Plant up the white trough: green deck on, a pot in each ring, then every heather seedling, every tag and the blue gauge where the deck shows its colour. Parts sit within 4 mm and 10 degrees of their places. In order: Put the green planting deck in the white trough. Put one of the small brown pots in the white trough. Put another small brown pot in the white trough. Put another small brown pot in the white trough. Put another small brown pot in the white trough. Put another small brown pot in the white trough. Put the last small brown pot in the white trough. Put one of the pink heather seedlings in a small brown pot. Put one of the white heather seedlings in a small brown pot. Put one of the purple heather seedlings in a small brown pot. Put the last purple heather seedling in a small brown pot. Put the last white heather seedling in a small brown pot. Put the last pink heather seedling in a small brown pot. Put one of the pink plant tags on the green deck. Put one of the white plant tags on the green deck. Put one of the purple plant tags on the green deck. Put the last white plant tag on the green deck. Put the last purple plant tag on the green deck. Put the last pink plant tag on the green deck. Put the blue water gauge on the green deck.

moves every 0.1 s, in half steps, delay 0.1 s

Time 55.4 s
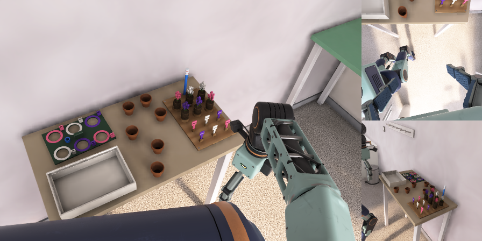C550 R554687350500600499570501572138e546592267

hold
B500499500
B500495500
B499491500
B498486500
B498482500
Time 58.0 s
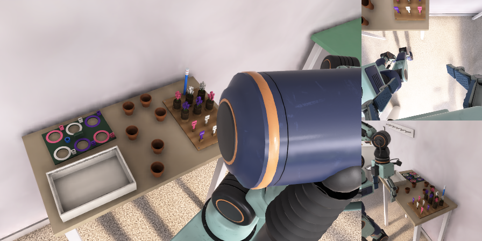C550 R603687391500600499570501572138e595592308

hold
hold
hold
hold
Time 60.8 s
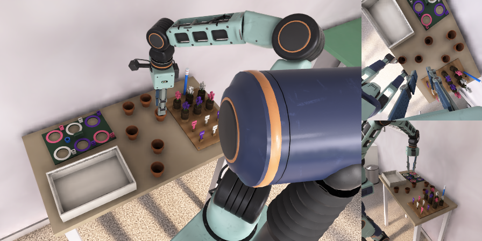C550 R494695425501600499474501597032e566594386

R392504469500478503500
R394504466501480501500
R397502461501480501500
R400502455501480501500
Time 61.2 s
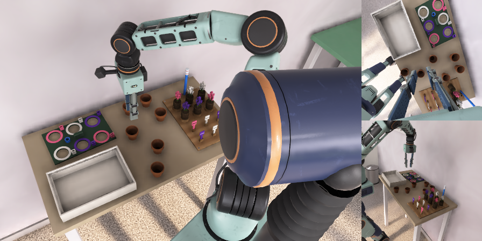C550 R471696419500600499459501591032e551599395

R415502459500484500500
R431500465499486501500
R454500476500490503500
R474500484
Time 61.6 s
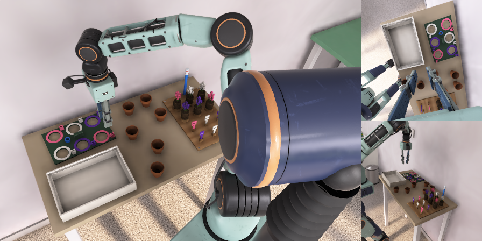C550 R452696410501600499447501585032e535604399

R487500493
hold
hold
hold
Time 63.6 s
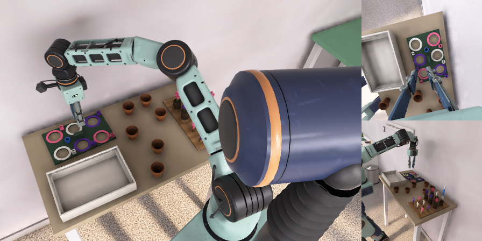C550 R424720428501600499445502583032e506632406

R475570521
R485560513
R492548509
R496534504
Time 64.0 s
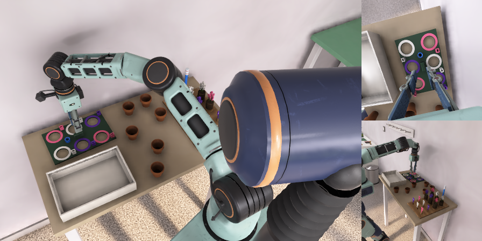C550 R418736433501600499445502583032e498645406

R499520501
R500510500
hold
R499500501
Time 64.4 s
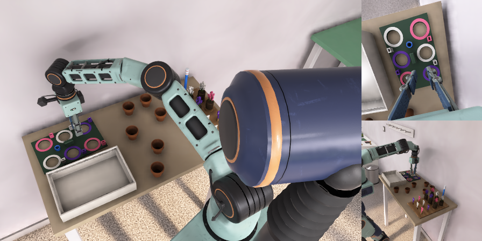C550 R417741434500600499445501583032e497648406

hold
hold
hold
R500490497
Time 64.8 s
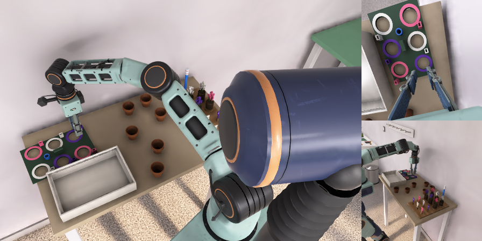C550 R417741434500600499445501584032e497648406

R497482494e504496501
R488472483e499504501
R478470468e494514500
R466476449500498500500e489544503
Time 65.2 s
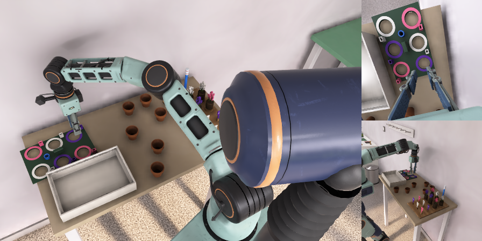C550 R416738432500600499445501583032e497648407

R469490449e493560504
R484498474
R497500494
hold
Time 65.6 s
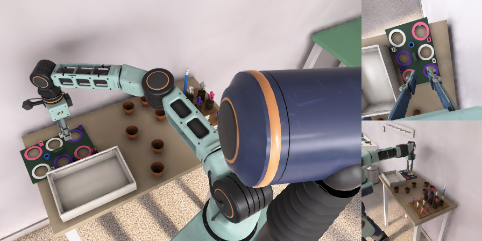C550 R410734424500600500444500583032e496656407

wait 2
R501500501 B500500501
R504500504500502500500 B500500502
R506500508 B500500504
R507500513500502500500 B500500506
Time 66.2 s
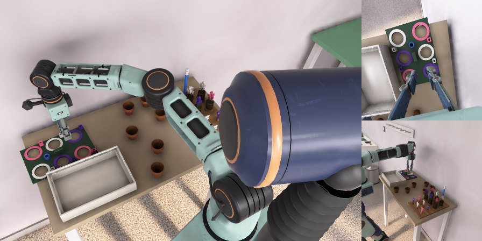C550 R410734423500600499444500583032e496656407

R510500515500504500500 B500500508
R513500518500504500500 B500500510
R515500522500504500500 B500500511
R516500526500504500500 B500500512
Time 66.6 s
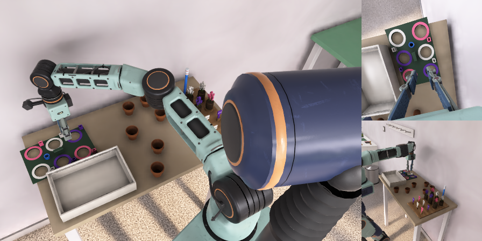C550 R410734423500600499444500583032e496656407

R519500529500506500500 B500500514
R521500531500506500500 B500500516
R524500533500508500500 B500500517
R525500537500508500500 B500500518
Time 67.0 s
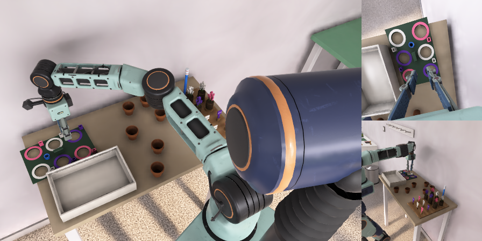C550 R410734424500600499444500583032e496656407

R527500539500508500500 B500500519
R528500540500508500500 B500500521
R530500542500508500500 B500500522
R530500544500508500500 B500500522
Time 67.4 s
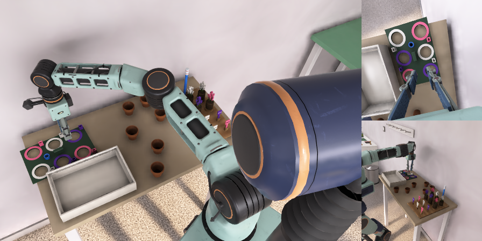C550 R411734424500600499445500583032e496656407

R531500546500508500500 B500500522
R531500546500510500500 B500500523
R531500546501510499500 B500500524
R533500547501510499500 B500500524
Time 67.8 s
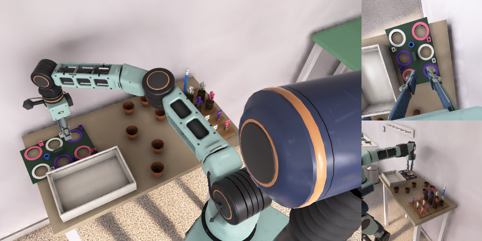C550 R410734424500600499445500583032e496656406

R533500547500510500500 B500500524
R534500549500510500500 B500500524
R533500547500508500500 B500500524
R533500547500508500500 B500500523
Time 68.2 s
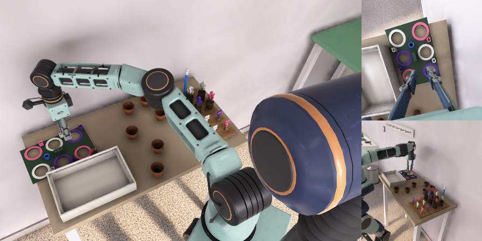C550 R410734424500600499445500583032e496655406

R531500546500510500500 B500500523
R531500546500510500500 B500500523
R530500542500508500500 B500500522
R528500540500508500500 B500500521
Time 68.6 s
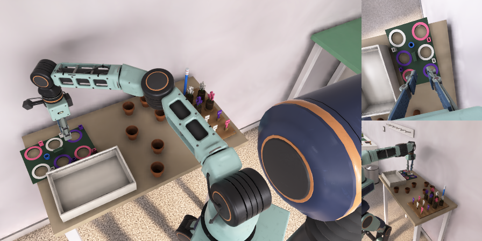C550 R410734424500600499444501583032e496655406

R527500539501508499500e520508514 B500500520
R525500537501508499500e519506512 B500500519
R525500537500508500500 B500500518
R524498533500508500500 B500500517
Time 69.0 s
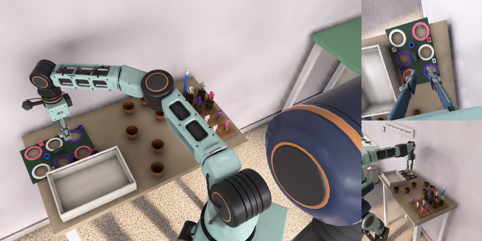C550 R410734423500600500444500583032e495656405

R519500529500506500500 B500500515
R516502526500504500500 B500500514
R516502524500504500500 B500500512
R515500522500504500500 B500500511
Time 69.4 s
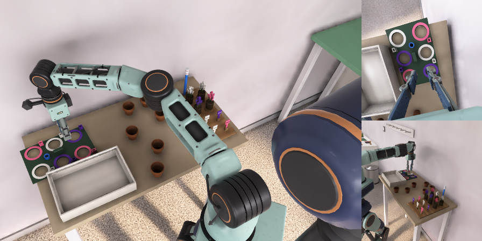C550 R410734423500600499444501583032e495656405

R513500518500504500500 B500500509
R509500514 B500500507
R506500511500502500500 B500500506
R504500507
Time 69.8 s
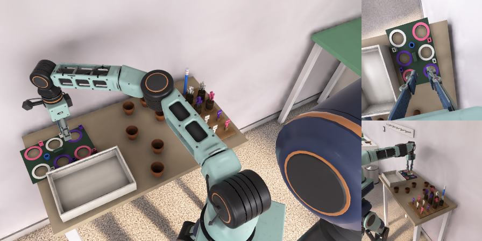C550 R410734423500600499444501583032e495656405

R504500504 B500500502
hold
hold
hold
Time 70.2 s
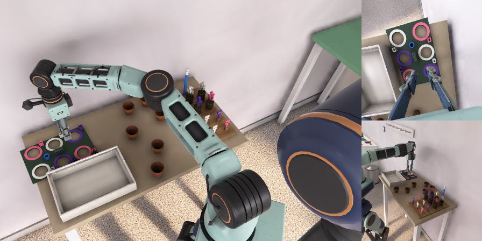C550 R410734423500600499444501583032e496656405

R496504496
R490510488e488496492
R481514474e481490485
R472514463e470488477
R471514464e468492475
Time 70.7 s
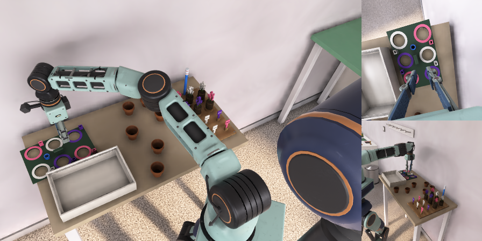C550 R408736420500600499444501583032e493655403

R477516472e474492478
R488522486e483496486
R496528496e491506495
R500534500500500500500
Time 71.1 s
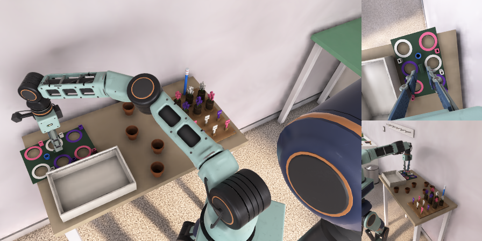C550 R403740414500600499444501583032e488653398

R500534500
R500528500
R500520500
R500514500
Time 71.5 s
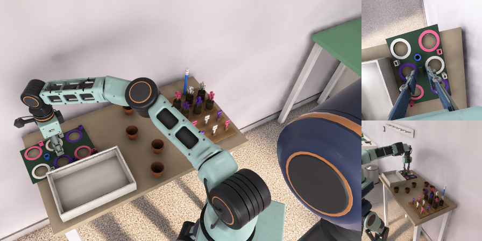C550 R403747414500600499444501583032e487657398

R500510500e500496497
hold
R500500500
hold
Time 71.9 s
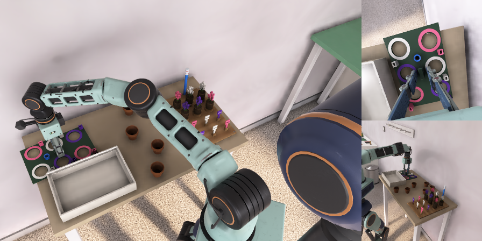C550 R403749414500600499444501583032e486657398

R500500500500500500476
hold
hold
hold
hold
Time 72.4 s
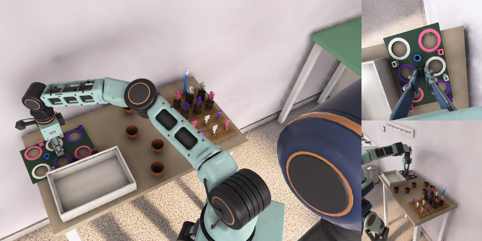C550 R403749414500600499444501583013e486657398

hold
R500500500500500500494
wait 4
R500490500
R500478500
R501458499
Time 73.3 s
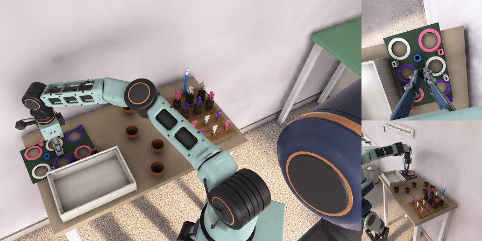C550 R403749414500600499444501583013e486657398

R506438497
R518424487500502500500
R532416472
R548428458499502499500
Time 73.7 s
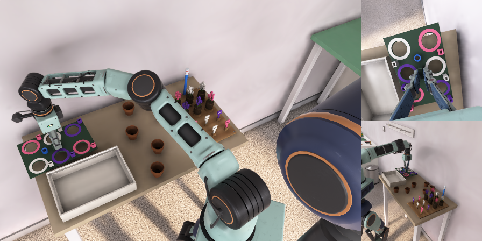C550 R406734412500600500445500583013e492644400

R564446447499504499500
R575464438499504499500
R579480434499504499500
R576496434497504497500
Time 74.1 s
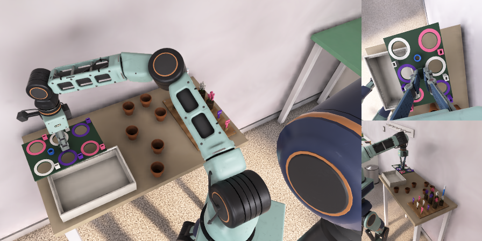C550 R420723400499600500447499585013e507630404

R576510437497504497500
R568520443499504499500
R555528453499504499500
R537532466
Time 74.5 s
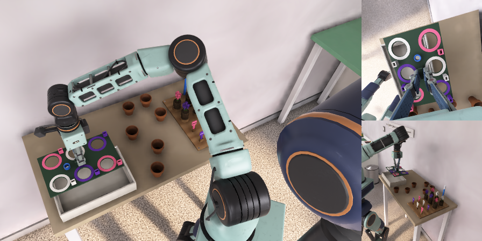C550 R434725388500600501449499586013e514624404

R526534478
R514528488
R504520496
hold
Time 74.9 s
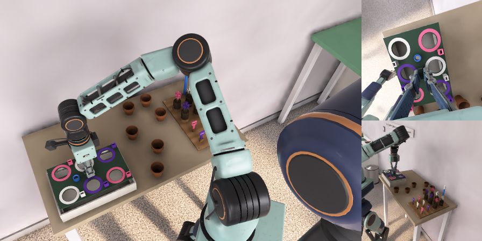C550 R441732383501600500450501587013e516624405

R500502500
hold
hold
R500500500500502500500
hold
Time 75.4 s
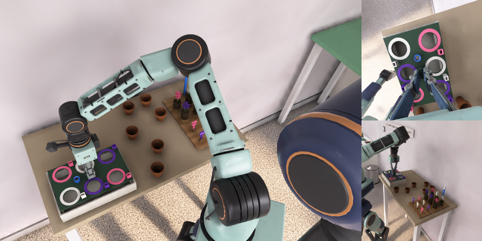C550 R441733383501600500450501587013e516625405

hold
R500504497
R500510494499498501500
R501514496
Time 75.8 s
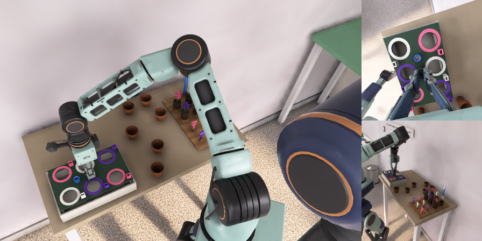C550 R441734383501600500451501587013e515625405

R503514500
R500512500
R500510500501500501513
R500506500
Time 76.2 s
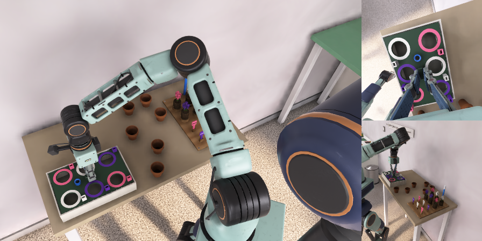C550 R441737382500600499450501587013e515627406

hold
hold
hold
hold
R500490500
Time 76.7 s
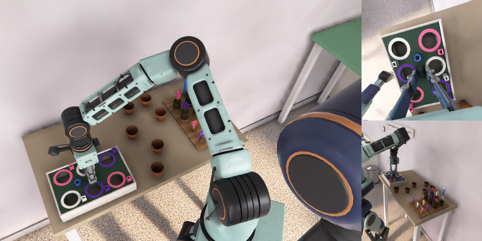C550 R441738382499600499450500587026e515627406

R500478503
R505462513
R511452527500500500539
R520452552
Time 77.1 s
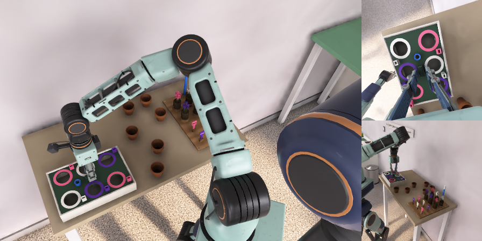C550 R441733383499600500450500587026e517624406

R529460577
R535472591
R538480599
R538488599
